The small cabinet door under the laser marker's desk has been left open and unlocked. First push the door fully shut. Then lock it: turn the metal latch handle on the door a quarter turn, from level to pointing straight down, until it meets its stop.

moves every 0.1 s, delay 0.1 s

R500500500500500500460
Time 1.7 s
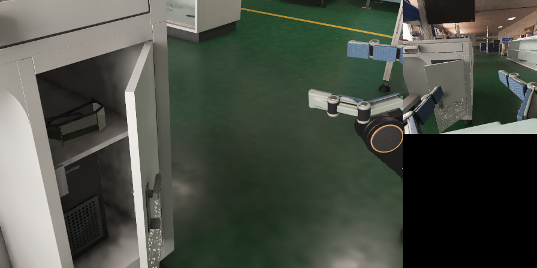C529 R548556401420507559557477579138e628467370

R497503500501499497460
R492507500502498492460
R485513500504496486460
R477518499506493480460
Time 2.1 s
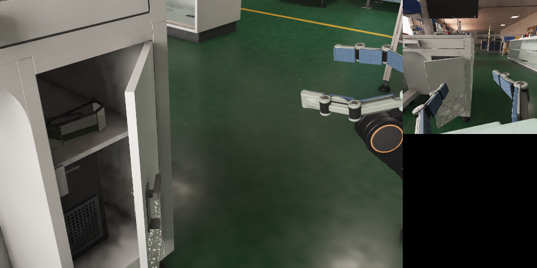C529 R544559401419514557551469580102e625465372

R470524499508489475460
R464528498510485472462
R460532498513481470500
R458533498515478471500
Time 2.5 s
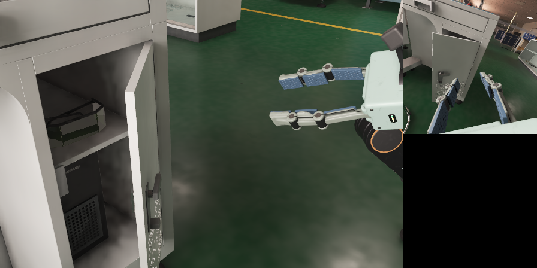C529 R532569400419536547522445580052e617462377

R458533499516475474500
R458532499517473476500
R459531500518471479500
R460530501518470481500
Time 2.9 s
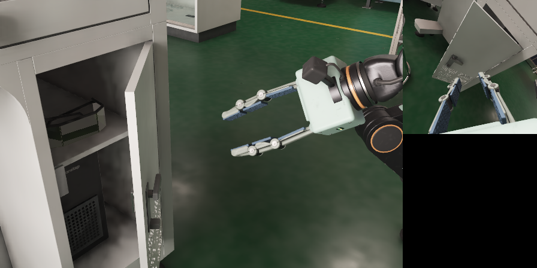C529 R513583400423556530471427562050e603462384

R463529501519470483500
R465526501519470485500
R468523501516474489500
R469520502513479492500
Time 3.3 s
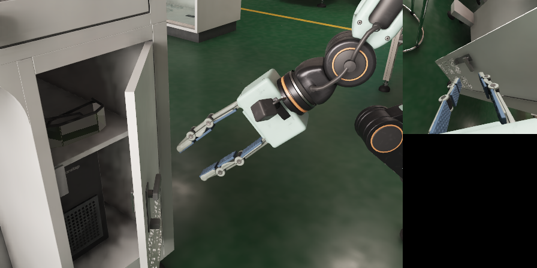C529 R496596401429569514433428516050e591472390

R472515500508488495500
R474509499504497498500
R475506497499504503500
R474505497496509509500
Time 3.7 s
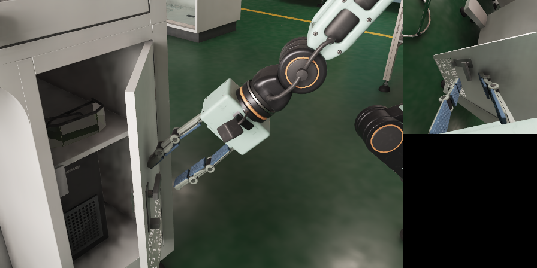C529 R486601401431571514428430503049e588480389

R472506500494509514500e500535492
R472507501493506518500e486528509
R471505507493503520500e479526518
R472504507494500520500
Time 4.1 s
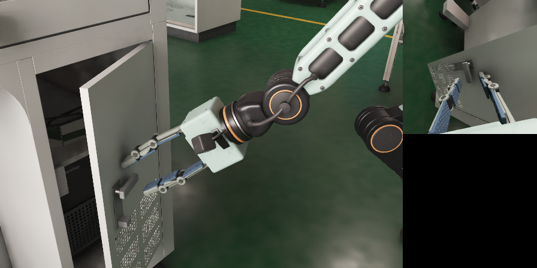C529 R474604402419557517446418517050e587494386

R475504508496500517500
R479503508498502513500
R483501507499504509500
R487500505499505505500
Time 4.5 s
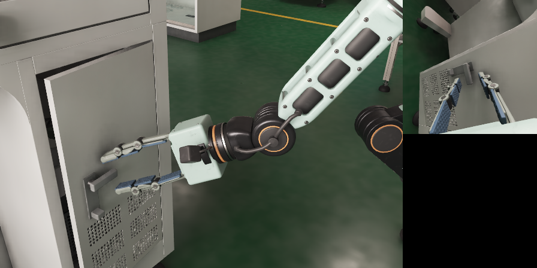C529 R463605405409538516466409522050e582508392

R492500504500504502500
R497500502500502500500
hold
hold
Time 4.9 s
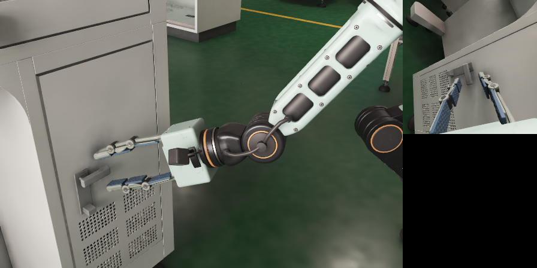C529 R461605407409536521469408524050e581512394

hold
R499500500
R498500501
R498501502
R498501502
R498500502
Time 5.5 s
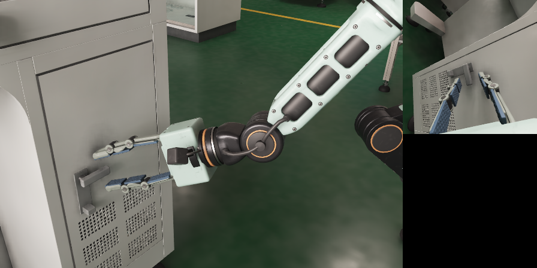C529 R460605407409536521469408524050e581513394

R500500500
hold
hold
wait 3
R498502499500501500463
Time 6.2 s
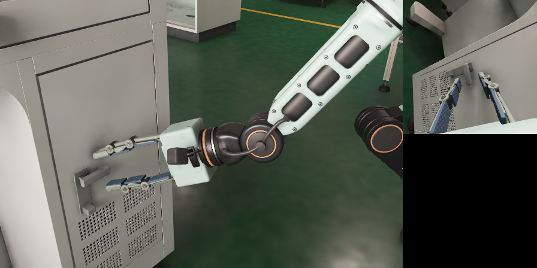C529 R460605407409536521469408524050e581513394

R496503498500503500500
R496504499500503500500
R497503499500502500500
R498502499
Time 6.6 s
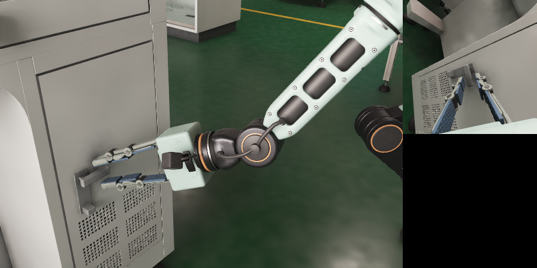C529 R459606406410536524470408525024e580515395

R499500499499501500500
R499501499496502501500
R499502499492503503500
R499504499486505504500
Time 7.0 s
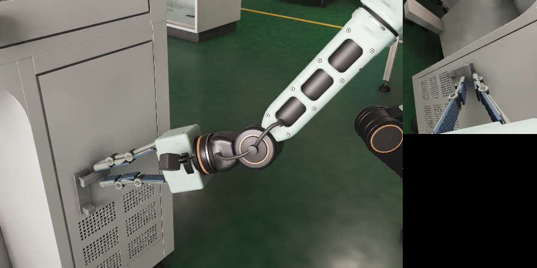C529 R459607406410536525472409529018e580516395

R498505499481507505500
R498506498478508505500
R497506497477509506500
R496506497476509506500
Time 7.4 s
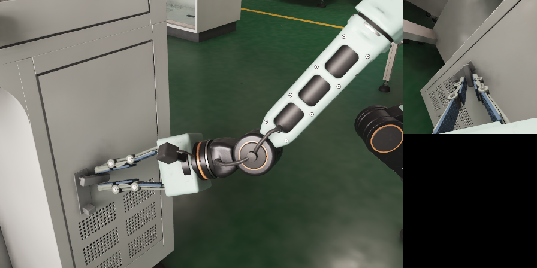C529 R458610406410535525486421560019e579519398

R496506496476509506500
R495505496475509506500
R495505495475509506500
R496503495476509507500
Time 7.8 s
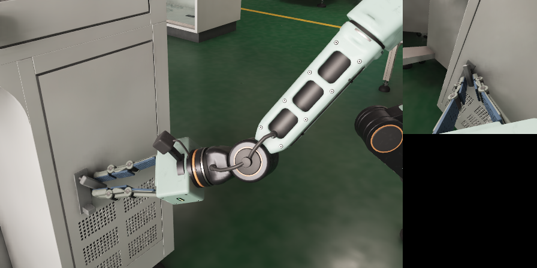C529 R457613404410536525500444583019e578522400

R496502495477509506500
R496501496483507505500
R497500497489504503500
R497499498492503502500
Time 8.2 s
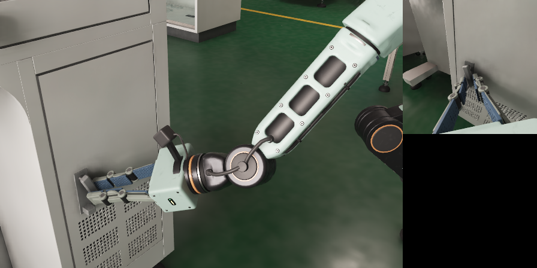C529 R456614402410536525515470594019e577525403

R497499498492503502500
R497499498493503503500
R497499499493502503500
R497499499494502502500
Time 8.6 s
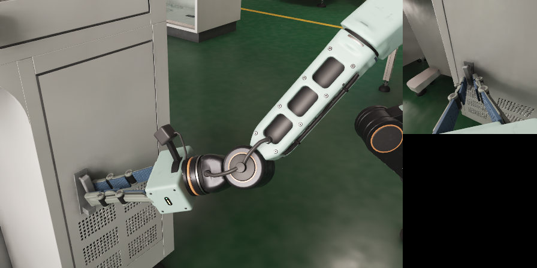C529 R455614402410536525520482596019e577527403

R497499499495502501500
R497499499495502502500
R497499499495502502500
R498499500496502502500
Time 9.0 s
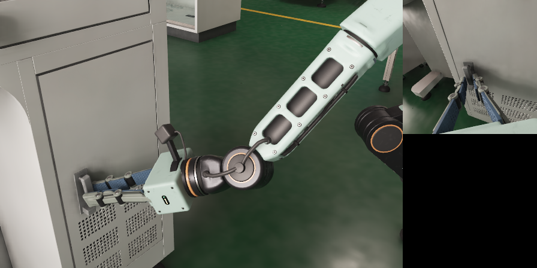C529 R455614401410536525523492597018e577528404

R497499500495502501500
R497499499494502502500
R497499499493503502500
R497499499492503502500
